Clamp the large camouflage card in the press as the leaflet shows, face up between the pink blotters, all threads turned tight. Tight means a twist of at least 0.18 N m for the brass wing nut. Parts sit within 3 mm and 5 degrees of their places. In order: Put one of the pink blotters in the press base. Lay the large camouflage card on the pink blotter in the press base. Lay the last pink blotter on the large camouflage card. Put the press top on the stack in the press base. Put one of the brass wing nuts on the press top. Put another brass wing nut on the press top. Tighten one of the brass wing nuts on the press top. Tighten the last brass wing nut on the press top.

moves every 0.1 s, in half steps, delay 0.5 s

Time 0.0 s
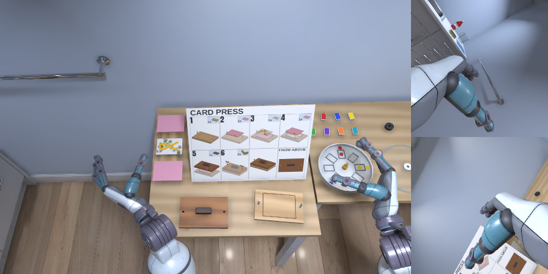C560 R588718354425490566566500575119t521486652i530630654m506630655e652823257 L420736368496488599600501504119t521513652i530370654m506370654e473840257

hold
R500498500e491502501 L500496500e509498506
R500490500e471504502 L500490500e528494518
R499480498e454500503 L500480500e545488531
R499470498e449490501 L499472498e551476532
R499462498e451480500 L499462498e550466530
R500454500e453470501 L499454498e546458532
R500446500e455464507 L500446500502500499500e542452537
R500442500500500500500e458460512 L500442500e536450539
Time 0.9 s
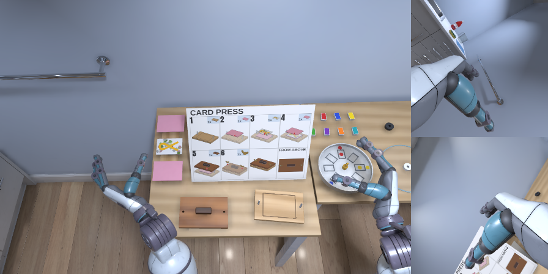C560 R588716354425490566566500575119t521486652i530630654m506630655e647824258 L420734368496488599600501504119t521513652i530370654m506370654e478839261

R500444500e464458511 L500444500e530450533
R500450500e472460504 L500452500e527452523
R499454498e476462499 L500456500e527454516
R499454498e477460498 L500454500e527452516
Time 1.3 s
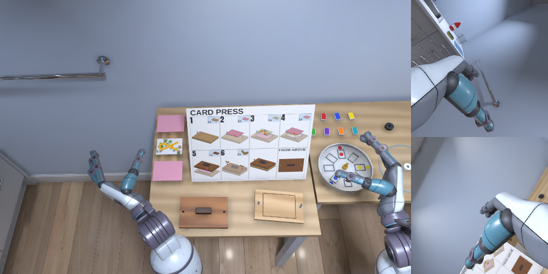C560 R588706354425490566566500575119t521486652i530630654m506630655e638818259 L420725368496488599600500504119t521513652i530370654m506370654e487831268

R500452500502500499500e478458499 L500452500e525450517
R501452502e479458501 L500452500e523450518
R500454500e481458500 L500454500e523452514
R499452498e481456500 L500452500e523448514
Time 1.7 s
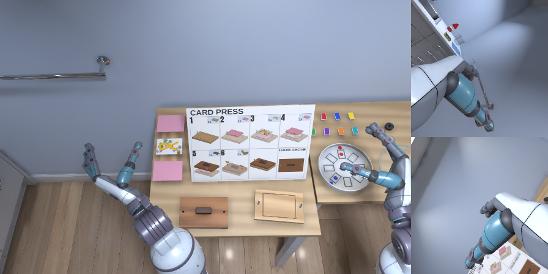C560 R588696353425490565566499575119t521486652i530630654m506630655e632809260 L420715368496488599600500504119t521513652i530370654m506370654e492821273

R499454498e481456496 L500454500e524448511
R500452500e482454497 L500452500e525446513
R500454500e484456493 L500454500e526446507
R500452500e483452492 L500452500e526444507
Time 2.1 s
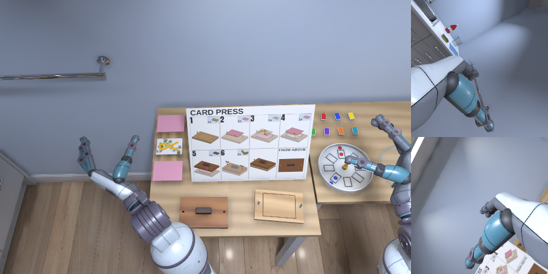C560 R588686353425490565566498575119t521486652i530630654m506630655e628801260 L420705368496488599600500504119t521513652i530370654m506370654e497811277

R499448498e481450496 L499448498502500499500e527440509
R499448498e481450496 L499446498e528438511
R500450500e482450490 L499450498e529440508
R500454500e483452485 L499456498e529440501
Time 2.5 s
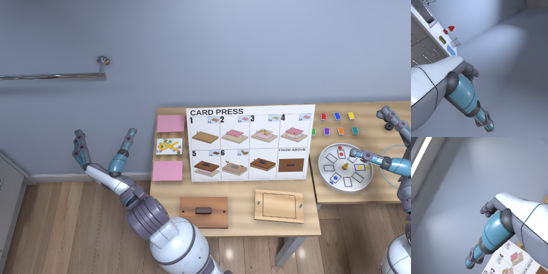C560 R588676353425490565566498575119t521486652i530630654m506630655e624792260 L420695368496487599600500504119t521513652i530370654m506370654e501800279

R499452498e483450485 L501454497e531436500
R499454498502500499500e483450480 L500454500e533434500
R500454500e482450478 L500454500e535432499
R500456500e480448479 L500454500e535430499
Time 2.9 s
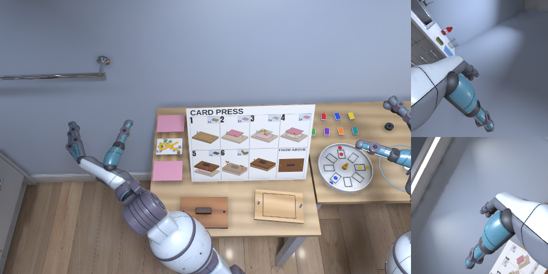C560 R588666353425490565566498575119t521486652i530630654m506630655e621781258 L420685368496487599600500504119t521513652i530370654m506370654e506788281

R500456500e477448479 L500458500e538430497
R501466502498500501500e477452472 L500466500e540432492
R501478502e478458464 L501474502498500501500e540434484
R501488502497502502500e477470472 L501484502e533450489
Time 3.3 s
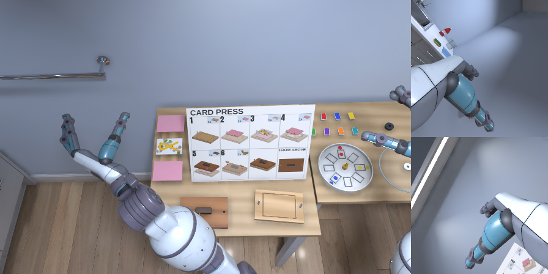C560 R588657353425490565566497575119t521486652i530630654m506630655e617771255 L420676367496487599600500504119t521513652i530370654m506370654e513775281

R502500503e476486484 L502496503e526470496
R502510506e481500496 L499506503497498499500e515490502
R500504504499500498500e490500504 L499502503e506496506
R498494501 L498496501500500500500e502498506
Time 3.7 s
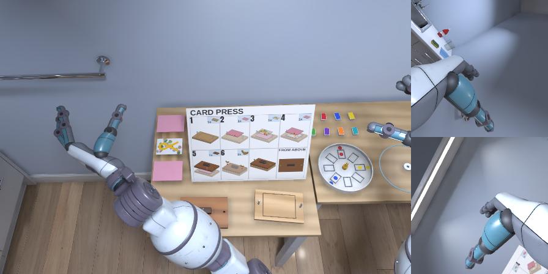C560 R588649353425489565566498576119t521486652i530630654m506630655e613761249 L420668367496487599600500504119t521513652i530370654m506370654e520761280

hold
hold
hold
B504500507
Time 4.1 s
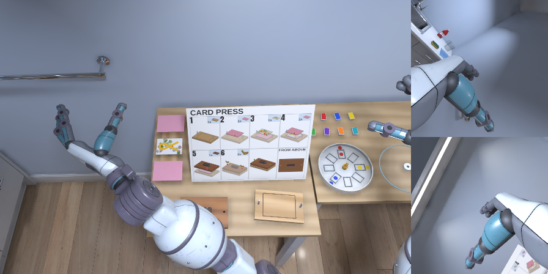C560 R588651354425490566566500575119t521486652i530630654m506630655e609760246 L420669368495489599600500505119t521513652i530370654m506370654e524757279

B511500519
B519500535
B527500550
B534500562
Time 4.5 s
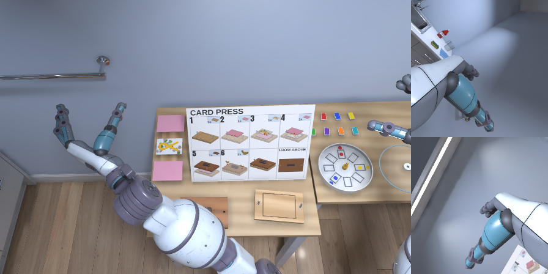C560 R588650354425490566566499575119t521486652i530630654m506630655e609760247 L420668368496488599600500504119t521513652i530370654m506370654e524757279

B540500571
B542501577
B543501579
B542501577
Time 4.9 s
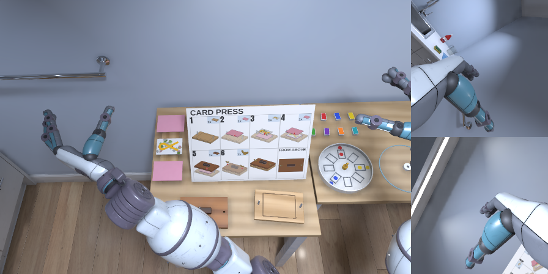C560 R577650363420490559560499580119t521486652i530630654m506630655e607760258 L408668362487488599599500513119t521514652i530370654m506370654e519757283

B540501572
B535501564
B528500552
B520500538
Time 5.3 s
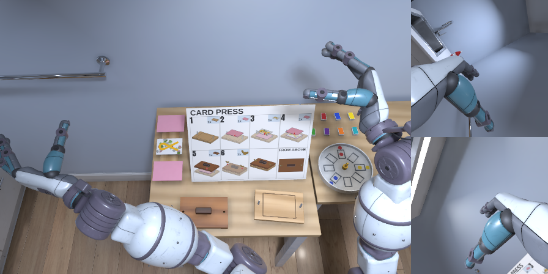C560 R547650382409490541542500591119t521486652i530630654m506630655e598760286 L382668347468488594594501533119t521514652i530370654m506370654e506757292

B512500523
hold
hold
hold
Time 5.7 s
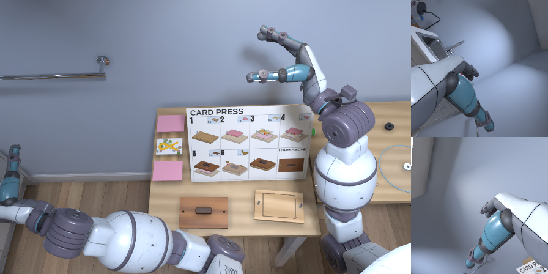C560 R517650394403491524524500597119t521486652i530630654m506630655e585760308 L361669329451489586587501549119t521514652i530370654m506370654e494757297

hold
hold
hold
hold
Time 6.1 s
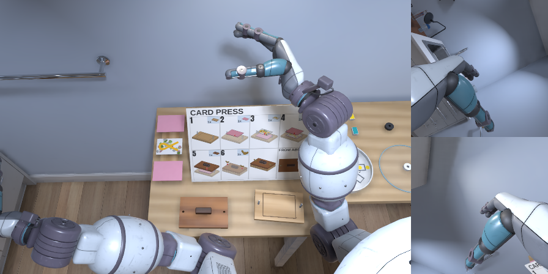C560 R510650395403490520520499598119t521486652i530630654m506630655e582760312 L357668324447488584585500553119t521514652i530370654m506370654e491757298

hold
L502498499
hold
R501502502 L501502502
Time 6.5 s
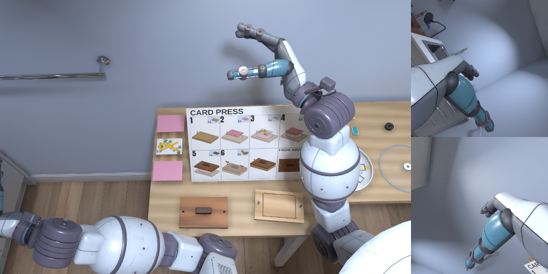C560 R510650395403490520521499598119t521486652i530630654m506630655e582760312 L357668324447488584585500553119t521514652i530370654m506370654e491757298

R525512510502504485500 L524510520481506500500e481530448
R559524522504506469500 L558522546459516502500e453558388
R587532530507508455500 L585530564441524504500e433564363
R597536534506508449500 L599534575434530508500e412548360
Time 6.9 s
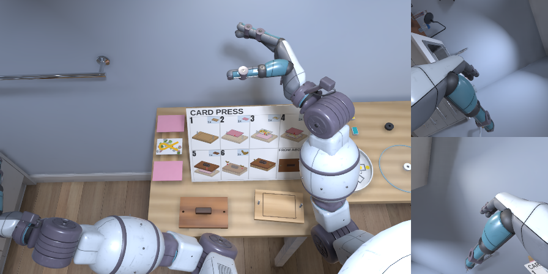C560 R511650394403490520520499598119t521486652i530630654m506630655e582760312 L357668324447488584585500553119t521514652i530370654m506370654e491757298

R600540539505506445500 L603536582431534510500e402528382
R598544540505504440500 L603544584430538513500e405510413
R599546541505500440500 L602546587433542514500e408496444
R600544543503498441500 L606544589435546517500
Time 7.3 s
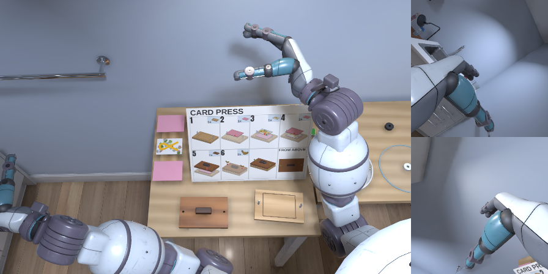C560 R520655398403507524523493597119t521486652i530630654m506630655e596758318 L367673332455508589589513544119t521514652i530370654m506370654e485765282

R600544543500496441500 L606540589437550521500
R599544541500494441500 L606542589441552523500
R597546541499492442500 L606546589444556523500
R596548544499490442500 L607548591447558524500e416458513
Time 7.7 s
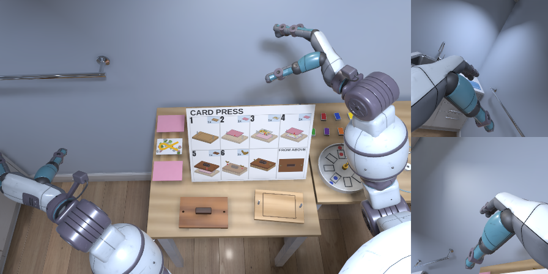C560 R540665406414543528521480596119t521486652i530630654m506630655e625748328 L388682348473546585593534512119t521514652i530370654m506370654e468768264

R596546544497488443500 L609546590453560527500e421454521
R593548543495486444500 L609544590456562528500e433454533
R589548541493484448500 L606548587460564527500
R584542539492484450500 L603542584468564527500
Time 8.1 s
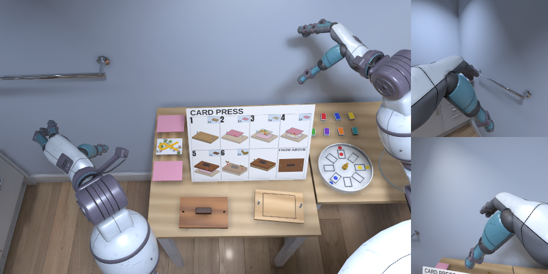C560 R561676415437573526508473596119t521486652i530630654m506630655e650734331 L410692365489574566583543465119t521514652i530370654m506370654e451763262

R572538532492484458500 L588540572476556522500
R556532526493488467500 L570530555482544516500
R536516515495492482500 L543516534491528508500
L518506514498514504500
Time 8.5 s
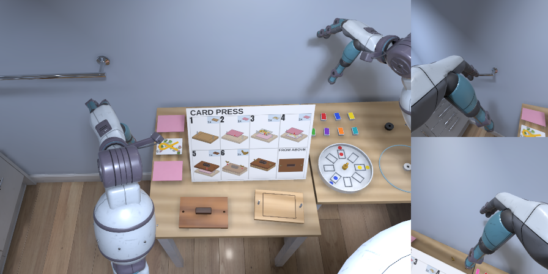C560 R581686423468593519488476596119t521486652i530630654m506630655e666720332 L431702382494590543551539424119t521514652i530370654m506370654e437754268

R502500499
hold
hold
hold
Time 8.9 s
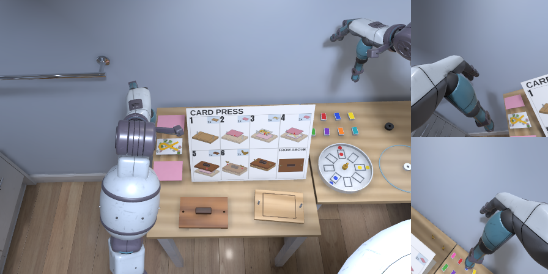C560 R594693429489599512475485596119t521486652i530630654m506630655e672712333 L446709393493595531521532407119t521514652i530370654m506370654e433748276

Li498500500m500512500
Li495500500m500541491
Li493500499m501566465
L500500500i494500499m502557445
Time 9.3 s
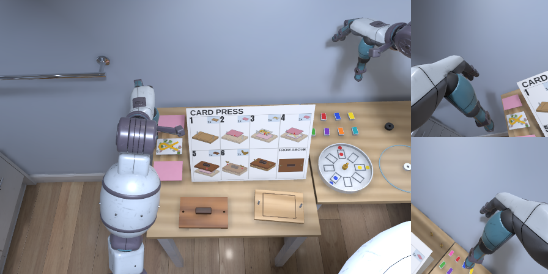C560 R594693428490599512475485596119t521486652i530630654m506630655e673712333 L446709393493595532519532407119t521514652i530370654m506370654e433748275

Lm500530457
hold
Lm501503491
Lm501501493
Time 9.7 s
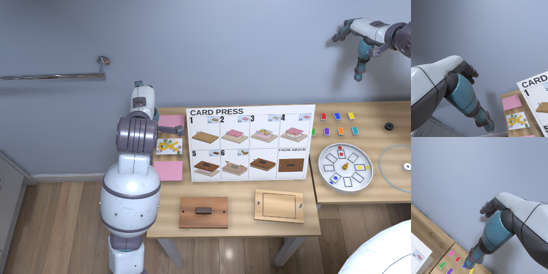C560 R594693428490599512475486596119t521486652i530630654m506630655e673712333 L446709394493595532519532407100t521514652i525371653m508415642e433748275

hold
hold
hold
hold
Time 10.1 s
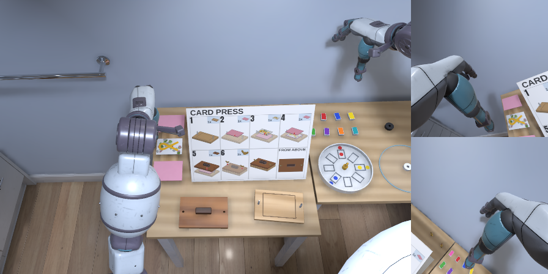C560 R594693428490599512475486596119t521486652i530630654m506630655e672712333 L446709394493595532519532407085t521514652i522371653m508446598e433748275

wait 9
L503514512493514504500
L503530524486528511500
L504542536482540516500
L501546539483546518500
L502548541485550517500
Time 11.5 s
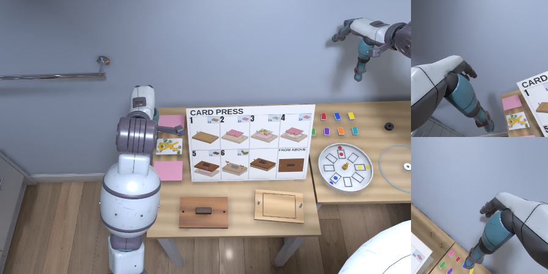C560 R594693428490599512475485596119t521486652i530630654m506630655e672712333 L446709394493595532519532407085t521514652i522371653m509446593e433748275

L502548541486552516500
L504550540488552515500
L506550539491554515500
L505550537492554514500
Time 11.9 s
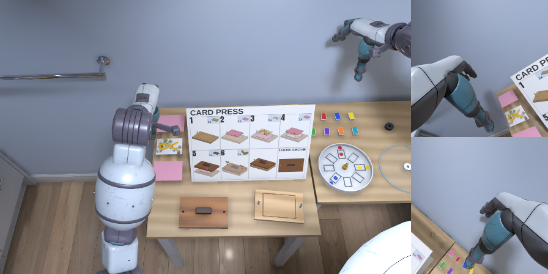C560 R594693428490599512475485596119t521486652i530630654m506630655e672712333 L447716399490597523493522403085t521514652i522371653m509446593e427742278

L503548538494554513500e497478533
L501548539496554509500
L503550538498554508500
L503548538500554507500
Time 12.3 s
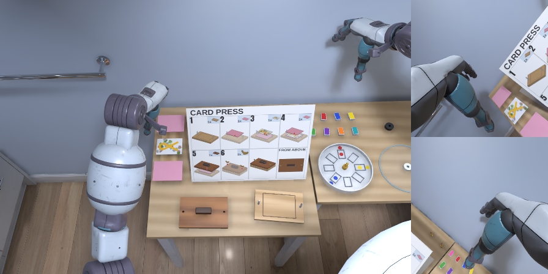C560 R594693428490599512475485596119t521486652i530630654m506630655e672712333 L447726407486597518457510410085t521514652i522371653m509446593e422736282

L502548537502556506500
L504552536503556505500
L501550535505554504500
L499550536507554503500
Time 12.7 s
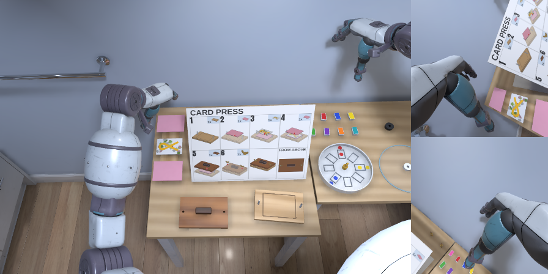C560 R594693428490599512475486596119t521486652i530630654m506630655e672712333 L448736415485597520426503433085t521514652i522371653m509446593e422731289

L499552536508554502500
L500572531507546500500
L500588523507534500500
L500600512504520500500
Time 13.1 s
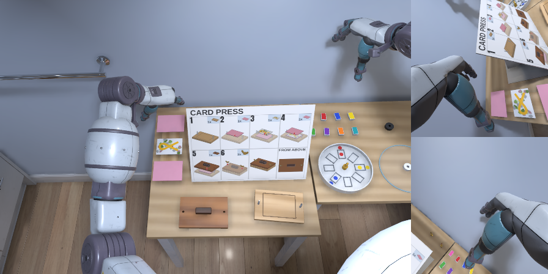C560 R594693428490599512475486596119t521486652i530630654m506630655e672712333 L449746422491596527406501466085t521514652i522371653m509446593e425727297

L500592504
L500578500
L499560498
L500532500
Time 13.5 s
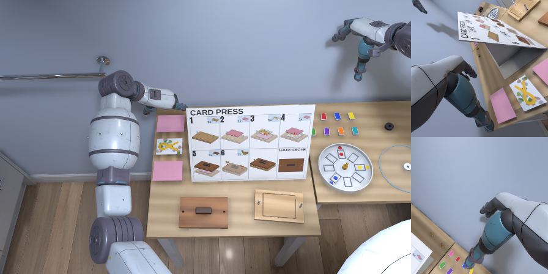C560 R594693428490599512475486596119t521486652i530630654m506630655e672712333 L449760429501594533400502497085t521514652i522371653m509446593e431724306

hold
L500500500
hold
L499502498
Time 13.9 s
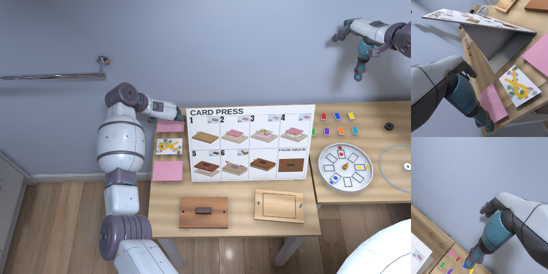C560 R594693428490599512475485596119t521486652i530630654m506630655e672712333 L449776430502594534400502501085t521514652i522371653m509446593e435727306

hold
hold
hold
hold
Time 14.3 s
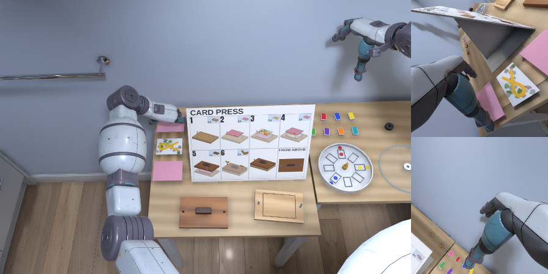C560 R594693428490599512475485596119t521486652i530630654m506630655e673712333 L449778430502594534400502501085t521514652i522371653m509446593e435728306

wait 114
L498520504
L495540508501500502500
L495552508
L497548507
L499540503
L500530500
L499516498
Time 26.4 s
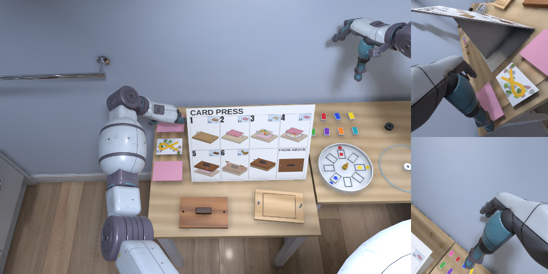C560 R594693428490599512475485596119t521486652i530630654m506630655e673712333 L449780430502594534400502501085t521514652i522371653m509446593e436728307

hold
L500502500
hold
hold
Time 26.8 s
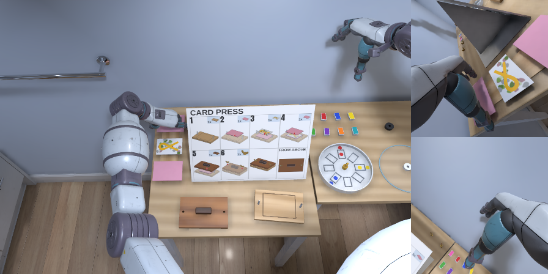C560 R594693429490599512475486596119t521486652i530630654m506630655e672712333 L448790431501594534400501501085t521514652i522371653m509446593e439729308

hold
hold
hold
hold
hold
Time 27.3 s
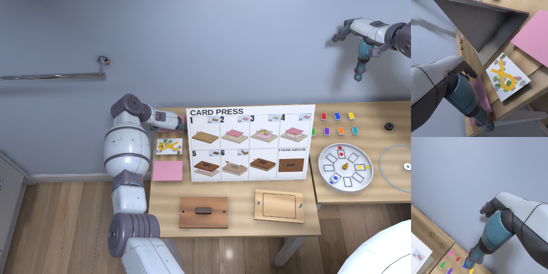C560 R594693428490599512475485596119t521486652i530630654m506630655e672712333 L448791431501594534400501501085t521514652i522371653m509446593e439729308

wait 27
Lt500499500i500505501
Lt500496501i500511502
Lt500495501i500511502
Lt500493501i500509501
Lt500493500i500506500
Lt500495502i500503501m500500499
Lt500492502i500507501m500500497
Lt500489503i500511502m500501496
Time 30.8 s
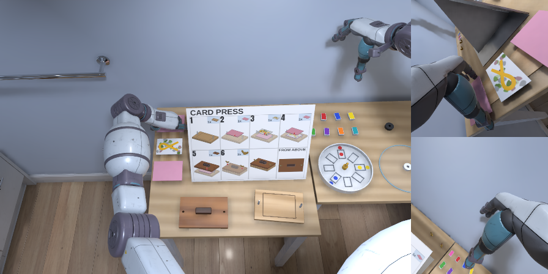C560 R594693428490599512475485596119t521486652i530630654m506630655e672712333 L448791431501594534400501501077t522510653i522380654m509446593e439729308

Lm500500496
L500484500m500500496
L500460500m500500496
L497430488503502498500m500500496
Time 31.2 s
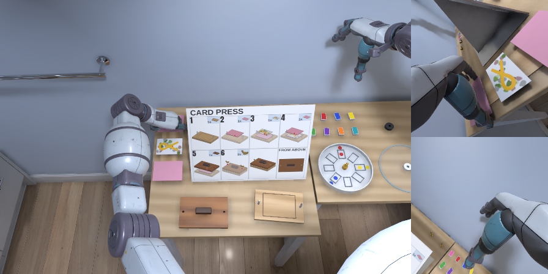C560 R594693428490599512475485596119t521486652i530630654m506630655e672712333 L448791431501594534400501501074t522509653i522382655m509446592e439729308

L491412468507504493500
L485424434513506487500m500500496
L479446407522510482500
R499500498 L480468385524512478500m500500496
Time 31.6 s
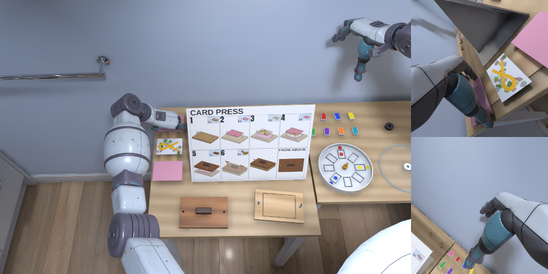C560 R594693429490599512475486596119t521486652i530630654m506630655e672712333 L448787431501594534400501501073t522508653i521382655m509446586e438729308

L485472382526512477500
L498472383523512476500t499490502m500499498
L509476383521512477500
L527476389519510478500
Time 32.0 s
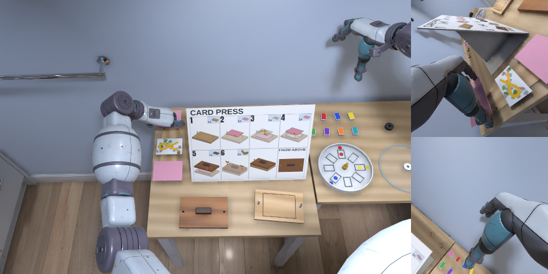C560 R594693429489599512475485596119t521486652i530630654m506630655e673712333 L446773420508590542400507505073t522508653i521382655m509446582e429734293

L542476393516508480500
L560480403511506484500
L572484412505504490500
L589488423500504493500
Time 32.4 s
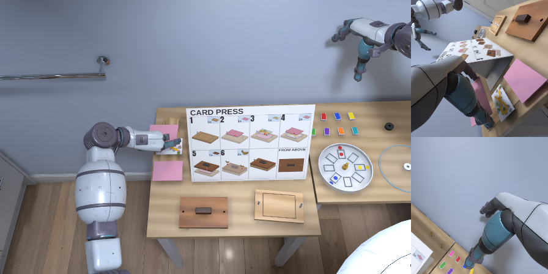C560 R594693428489599512475485596119t521486652i530630654m506630655e673712333 L446767397524580555403519515074t521508653i521382655m509445579e422743267

L596490435495502496500
L604496444493502500500
L607500452489500502500
L610504457487500506500
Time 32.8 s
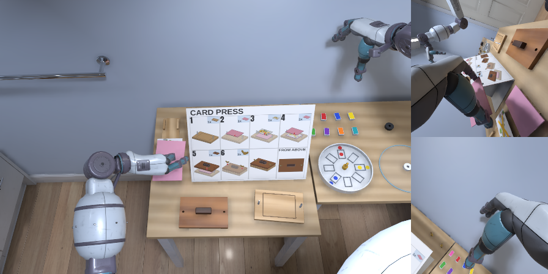C560 R594693428489599512475485596119t521486652i530630654m506630655e673712333 L457762378534572561406527520074t521508653i521382655m509445579e424750246

L612506460484500508500
L612508465482500509500
L614510466482500509500
L613512469481500512500
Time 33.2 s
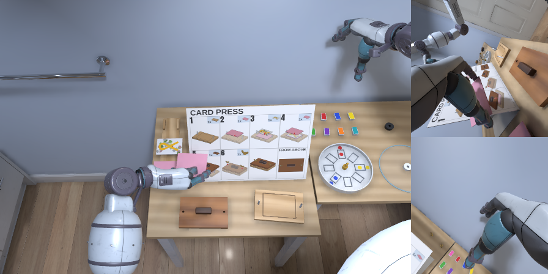C560 R594693428489599512475486596119t521486652i530630654m506630655e673712333 L477761366533575558406527519074t521508653i521382655m509445579e427754237

L613514469481500514500e537520540
L611518470479500516500e547524548
L614520471477500517500e556524555
L614522471477500517500e562524560
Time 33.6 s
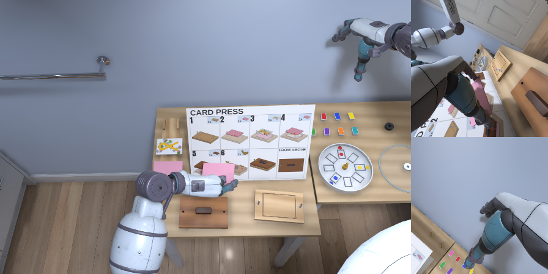C560 R594693428490599512475486596119t521486652i530630654m506630655e673712333 L500763358528583548404523515074t521508653i521382655m509445579e431756238

L612520472478500518500e568522563
L605526472477500517500e571522560
L597528474479500516500e570518555
L573536480484502512500e554514532
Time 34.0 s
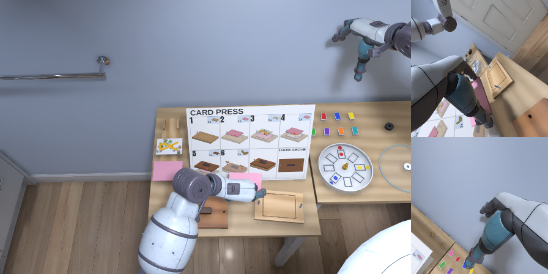C560 R594693428490599512475486596119t521486652i530630654m506630655e673712333 L522768352518592536402514512074t521508653i521382655m509445579e439760247

L542542488491502508500e531510509
L514532496
L501516497
hold
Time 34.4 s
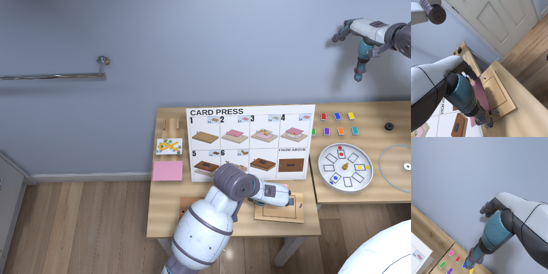C560 R594693428490599512475486596119t521486652i530630654m506630655e673712333 L543773346506598521401504510074t521508653i521382655m509445579e453765259

hold
hold
L498522501499498498500
L497542502497498499500
